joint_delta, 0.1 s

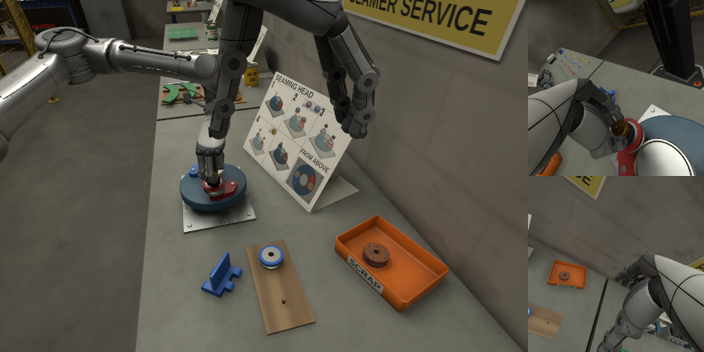R joints 120 28 -65 65 -99 97 -118, 603 116 1332, 0 0 -100, 100 0 0, 104, tips 9 -10 133, 25 112 135, 7 113 135, -11 113 131. L joints 53 98 -56 100 138 -81 -90, 474 492 1003, 1 -1 -100, 19 98 -1, 22, tips 15 -31 134, 26 -69 135, 7 -68 135, -12 -47 61. Torso joints 710. Camera 566 -138 1457, 5 80 -60, 100 -8 -2

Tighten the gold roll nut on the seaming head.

R500501500503501501502500 L534426508469442319337485t499481494i498510497m499508498r500500500
